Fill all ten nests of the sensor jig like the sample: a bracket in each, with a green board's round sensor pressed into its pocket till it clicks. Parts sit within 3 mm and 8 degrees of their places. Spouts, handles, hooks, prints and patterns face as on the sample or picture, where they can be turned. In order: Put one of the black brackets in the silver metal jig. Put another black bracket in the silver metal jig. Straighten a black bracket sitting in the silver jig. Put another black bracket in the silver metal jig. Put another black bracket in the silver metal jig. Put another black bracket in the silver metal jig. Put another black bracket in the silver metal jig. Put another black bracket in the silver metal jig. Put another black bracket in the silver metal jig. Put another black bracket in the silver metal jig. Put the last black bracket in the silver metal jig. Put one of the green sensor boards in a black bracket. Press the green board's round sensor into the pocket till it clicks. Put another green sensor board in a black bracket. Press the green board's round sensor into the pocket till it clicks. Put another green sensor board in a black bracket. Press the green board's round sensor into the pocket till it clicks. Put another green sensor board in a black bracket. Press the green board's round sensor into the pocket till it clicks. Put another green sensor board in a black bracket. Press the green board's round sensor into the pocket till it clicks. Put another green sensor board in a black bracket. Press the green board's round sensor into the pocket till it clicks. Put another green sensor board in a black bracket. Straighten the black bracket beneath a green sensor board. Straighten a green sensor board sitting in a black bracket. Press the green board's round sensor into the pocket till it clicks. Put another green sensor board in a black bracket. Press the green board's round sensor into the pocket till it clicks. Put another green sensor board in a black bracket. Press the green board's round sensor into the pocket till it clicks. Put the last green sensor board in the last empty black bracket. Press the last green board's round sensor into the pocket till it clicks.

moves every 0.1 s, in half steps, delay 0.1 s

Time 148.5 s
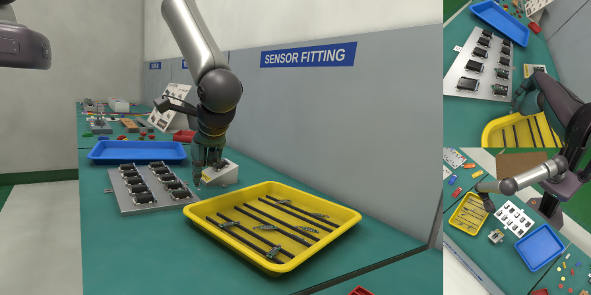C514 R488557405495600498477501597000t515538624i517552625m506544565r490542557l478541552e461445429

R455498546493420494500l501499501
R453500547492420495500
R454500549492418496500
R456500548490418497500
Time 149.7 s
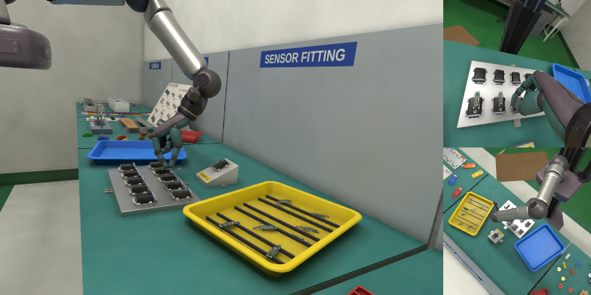C514 R468557429512598484401511495000t515538624i517552625m506544566r490542559l479541553e437443473

R470516528488448502500
R480528516492468501500
R491526505496486501500
hold
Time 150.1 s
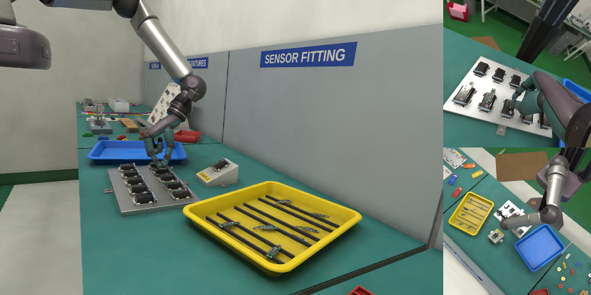C514 R463560434516597481407508465000t515538624i517552625m506544566r490542559l479541553e424447484

hold
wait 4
R500500496
hold
hold
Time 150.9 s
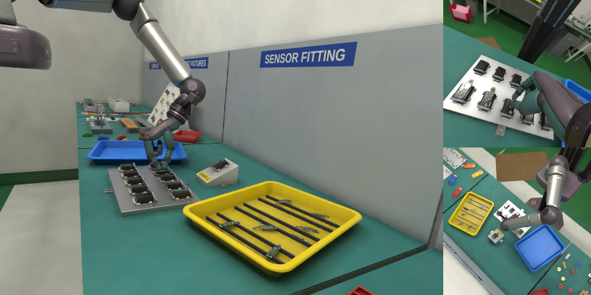C514 R463561434515597480407508465000t515538624i517552625m506544566r490542559l479541553e424448484

hold
hold
R499504498502498499500
R499510498
R499514496502496499500
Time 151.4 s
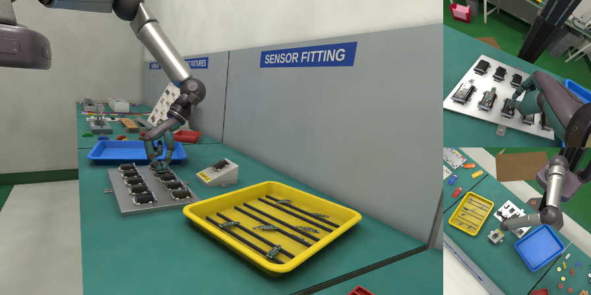C514 R463561434516597481407508464000t515538624i517552625m506544566r490542559l479541553e424448484

R499514496502498499500
hold
R499504498t501503499i500497499
Rt501502500i500499500m500500502r500500502l501500502
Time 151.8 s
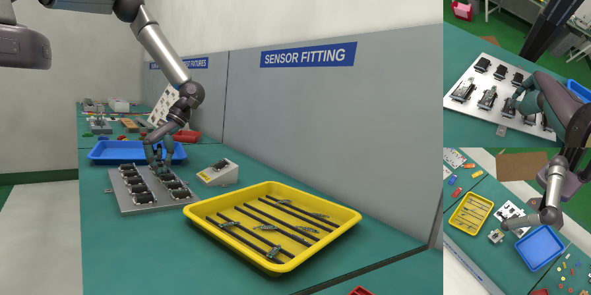C514 R463564434516597482407508463000t515538624i517552625m506544566r490542559l479541553e425449483

Rt500498500i499504500m500501503r500498503l500500503
Rt500496501i499507501m500499507r500498504l500499503
Ri499508501r500498504
Ri499505501l500500502
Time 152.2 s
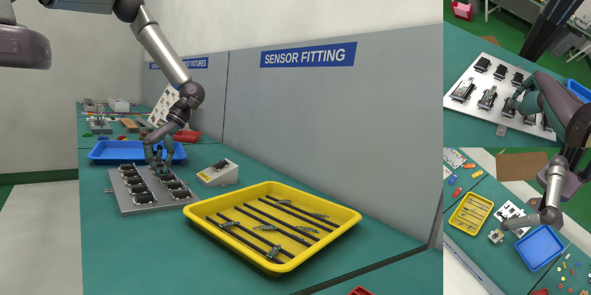C514 R463564434516597482407508463000t515536624i516557625m506544571r490540562l478540556e425449483

Rm500500502r500500502l500500502
Rt500499500r500500502
R499498498t500495500i499505500r500501501
R499494498t500488500i500511500r500501501l501500501
R499490498i500511500
